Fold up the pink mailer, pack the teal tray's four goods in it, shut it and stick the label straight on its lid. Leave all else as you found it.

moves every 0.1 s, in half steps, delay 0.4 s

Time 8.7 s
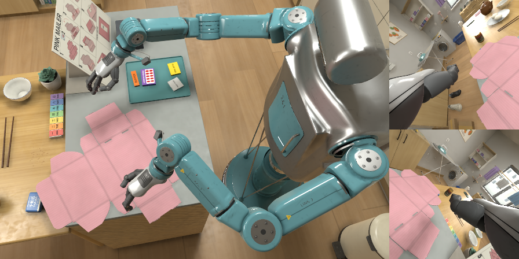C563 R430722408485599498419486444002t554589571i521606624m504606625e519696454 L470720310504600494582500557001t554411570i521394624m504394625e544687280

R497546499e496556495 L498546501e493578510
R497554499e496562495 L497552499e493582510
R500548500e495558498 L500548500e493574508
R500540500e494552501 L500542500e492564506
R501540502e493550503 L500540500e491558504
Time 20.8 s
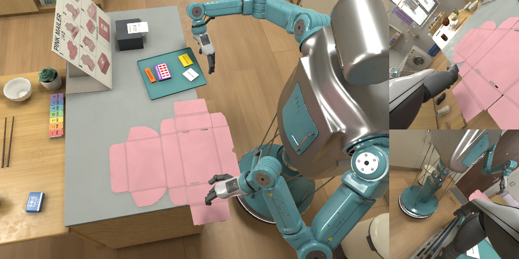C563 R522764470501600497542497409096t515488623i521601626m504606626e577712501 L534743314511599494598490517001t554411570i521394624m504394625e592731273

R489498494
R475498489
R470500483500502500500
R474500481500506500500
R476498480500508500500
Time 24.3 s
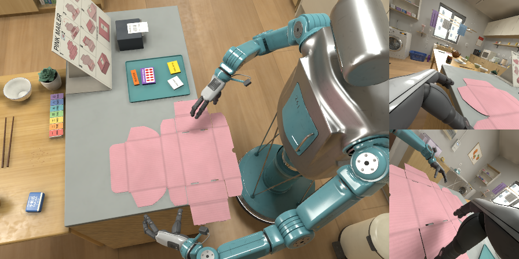C563 R519751400481597483429474434096t515488623i521601626m504606626e584741478 L480762302478545586598506521096t515512623i521395624m504394625e583736287

R520526405502536514500e499512412
R508512450502518510500e491502460
Re496500491
R500500500500500500500
hold
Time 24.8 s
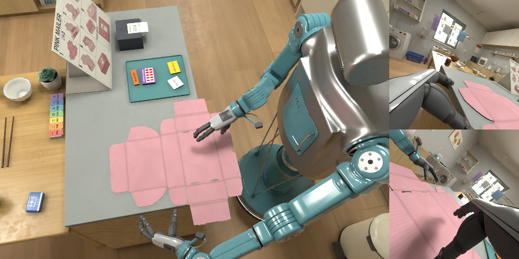C563 R524758373466594492413466464096t515488623i521601626m504606626e593754446 L477766302476537590597510522096t515512623i521395624m504394625e573729290

hold
hold
hold
Re472494520
Re441486534
Re427480538
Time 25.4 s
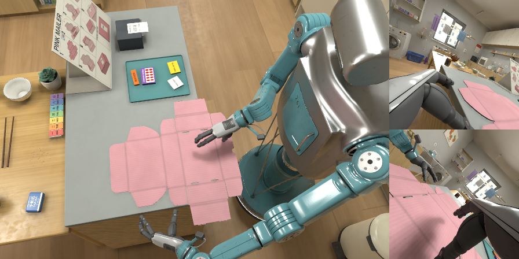C563 R524759370463593494413463468096t515488623i521601626m504606626e592755440 L477766302476537590597509522096t515512623i521395624m504394625e573729290

Re427474533
Re427470529
Re428466526 L500500500
R500506500e443468520
R500516500e474484514
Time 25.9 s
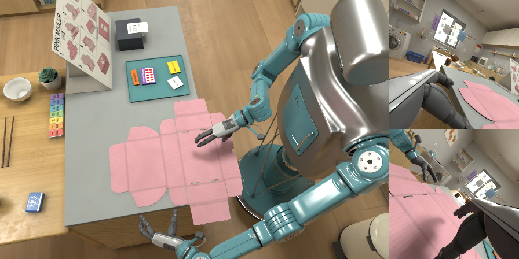C563 R524759370463593494413463468096t515488623i521601626m504606626e582752446 L477766302476537590597509522096t515512623i521395624m504394625e573729290

R500526500e500498509
R500532500e508504507
R500532500
R500532500
R500528500 L497500508
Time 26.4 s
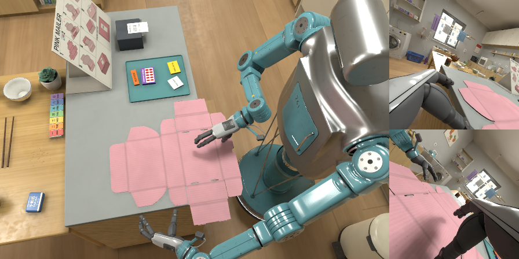C563 R524761370463593494413463468096t515488623i521601626m504606626e567745452 L477766302476537590597510522096t515512623i521395624m504394625e573729290

L495500528
Rt501500500 L491500548
R500508500 L489502553
L489500553
Rt501499500m501499500 L492502554
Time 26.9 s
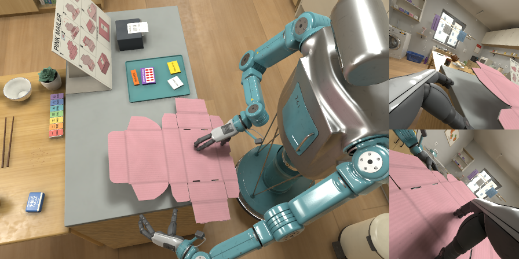C563 R524768370463593494413463468096t515488623i521601626m504606625e569746453 L477766303476537590597510522096t515512623i521395624m504394625e573729291

Rt502499500i500505498 L491500552
Ri500506498 L489502553
Ri500507498 L492500545505500498500
Ri500505498 L498494525519502489500
Ri500501500m501498501 L504490509531504481500
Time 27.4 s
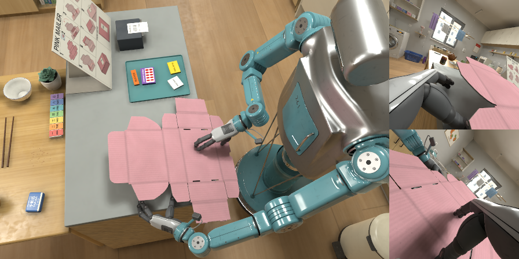C563 R524768370463593494413463468096t514488623i521601626m504607625e569746453 L475766318476537590597509522096t515512623i521395624m504394625e576735297

L505488502536506477500
R500502500i500499501 L505492502530506480500
R501486497 L503494501517502490500
R505470491
R509458481496500502500
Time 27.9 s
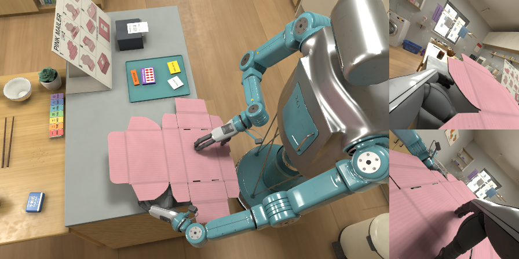C563 R524768370463593494413463468096t515488623i521607624m504607625e569746453 L474765326480527594598500521096t515512623i521395624m504394625e574735301

R519454465494500505500m499501500e492502464
R534450440488498508500t499500500e497504444
R539454436486498508500e494502443
R523474463492498506500e494500468 Lt501500500
Re497498493
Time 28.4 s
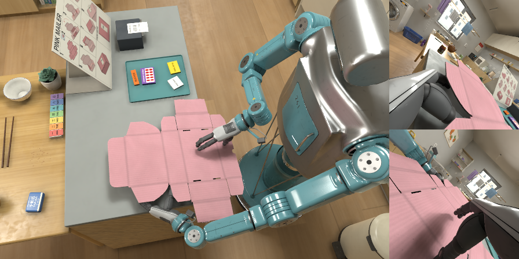C563 R526761367463593492413462468096t516487623i521604625m505605626e569746450 L475763326484515597598488518096t515512623i521395624m504394625e572733301

R500500500
hold
hold
Rt516507501
Rt519513501
